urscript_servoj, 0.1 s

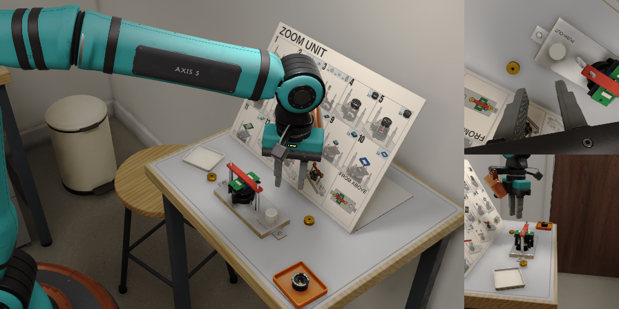R joints 39 4 101 0 74 -76, 551 -401 97, 0 0 -100, -60 80 0, 34. Camera -96 -921 814, 54 57 -62, 72 -69 -1
servoj([0.6860, 0.0774, 1.7690, 0.0010, 1.2967, -1.3239])
rq_move(177)

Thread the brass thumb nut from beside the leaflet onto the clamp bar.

servoj([0.7052, 0.1133, 1.7532, 0.0004, 1.2690, -1.9712])
